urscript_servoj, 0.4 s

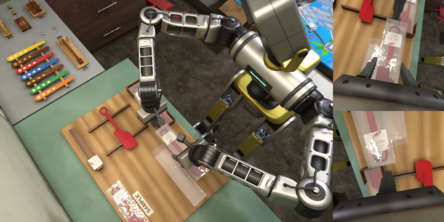R joints 96 45 -101 103 -82 75 -37, 444 -156 80, -1 16 -99, 100 5 0, 0. L joints 100 32 -109 104 -73 47 -24, 430 4 92, 2 -50 -87, -100 -5 0, 61. Torso joints 352. Base. Camera 713 214 1065, -31 -35 -88, -80 60 4
servoj([1.6712, 0.7809, -1.7680, 1.7899, -1.4321, 1.3064, -0.6396]) # right
rq_move(255) # right
servoj([1.7496, 0.5512, -1.9031, 1.8071, -1.2668, 0.8143, -0.4125]) # left
rq_move(113) # left
set_torso([0.352])
set_base([0.000, 0.000, 0.0000])

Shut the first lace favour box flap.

servoj([1.5908, 0.8917, -1.6874, 1.4947, -1.2736, 1.3115, -1.0679]) # right
rq_move(190) # right
servoj([1.7468, 0.4172, -1.9052, 1.7709, -1.3237, 0.7724, -0.2904]) # left
rq_move(124) # left
set_base([0.000, 0.000, -0.0002])
